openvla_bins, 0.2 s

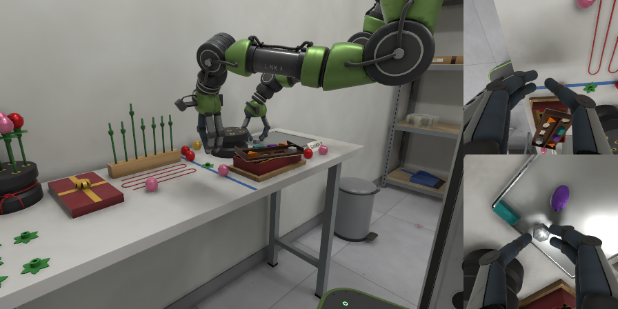R 102 -73 1200, 5 95 32, 99 -8 8, 27, tips 0 -23 145, 12 21 146, -12 21 147. L -59 -22 753, 3 96 28, -49 -23 84, 11, tips 0 15 145, 12 -13 146, -12 -14 147. Base. Camera 334, -1 -95 -31

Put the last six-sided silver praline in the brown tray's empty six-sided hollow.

128 130 129 128 128 128 54 128 125 129 128 130 129 128 131 129 128 128 128 128 128 128 23 128 128 128 128 128 128 128 128 128 128 128 128
